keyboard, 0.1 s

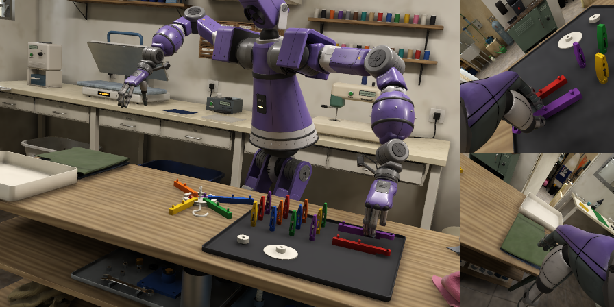R -360 267 1964, 0 100 0, -56 0 -83, 96, tips 15 -12 123, 21 106 124, 4 106 125, -13 107 122. L 412 447 1216, 1 100 0, 41 0 91, 8, tips 14 -33 125, 23 -56 126, 6 -57 125, -10 -37 59. Base. Camera 489, 2 22 98, 100 -9 0

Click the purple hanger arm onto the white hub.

L> r11 x8
